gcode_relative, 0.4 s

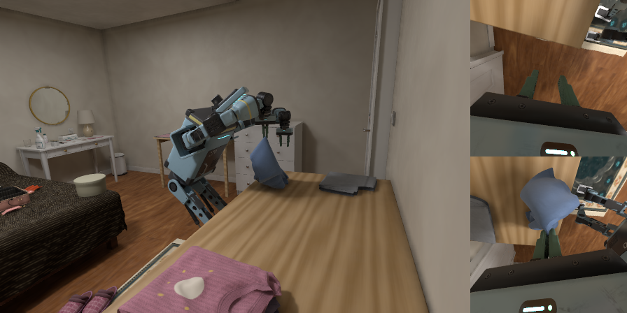R 527 -159 1094, -6 17 -98, -93 -36 -1, 4. L 519 278 959, 0 -1 -100, -100 0 0, 40. Base. Camera 1000 -1531 1333, -43 87 -24, 90 43 -4

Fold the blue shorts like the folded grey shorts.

T1 G91 G1 X-3.8 Y-35.0 Z1.3 A-0.7 B0.1 C2.7 S0.0
T2 G91 G1 X2.2 Y-9.5 Z0.0 A1.0 B0.0 C-0.1 S40.3
